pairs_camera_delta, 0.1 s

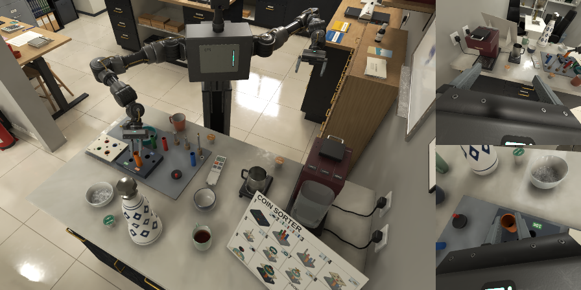R -392 44 1267, 1 100 5, -100 1 -2, 28. L 455 -367 1313, -34 89 -31, -92 -24 32, 110. Base. Camera 1090, 0 -67 -74

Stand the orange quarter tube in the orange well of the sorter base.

R: position x=+0 y=+3 z=+4 grip=-28 | L: position x=+0 y=+0 z=+0 | base forward=+0 left=+0 turn_left=+0.0
